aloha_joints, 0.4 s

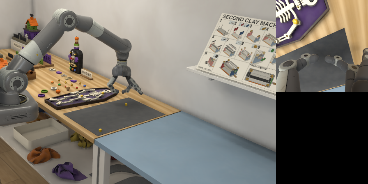R joints -7 39 -2 82 -18 70 1, 689 66 66, 0 0 -100, 97 -26 0, 16, tips 0 -21 158, 30 124 157, 0 18 160, -30 121 161. Torso joints 646. Base. Camera -276 -1666 786, 50 80 -34, 86 -51 7
[-0.126, 0.676, -0.030, 1.424, -0.319, 1.224, 0.020, 0.11, 0.000, -0.021, 0.158, 0.030, 0.124, 0.157, 0.000, 0.018, 0.160, -0.030, 0.121, 0.161, 0.646, 0.000, 0.000, 0.000]

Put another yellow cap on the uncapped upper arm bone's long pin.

[-0.009, 0.755, 0.035, 1.353, -0.363, 1.218, -0.353, 0.11, 0.000, -0.021, 0.158, 0.030, 0.125, 0.157, 0.000, 0.019, 0.160, -0.030, 0.124, 0.157, 0.646, 0.000, 0.000, 0.000]
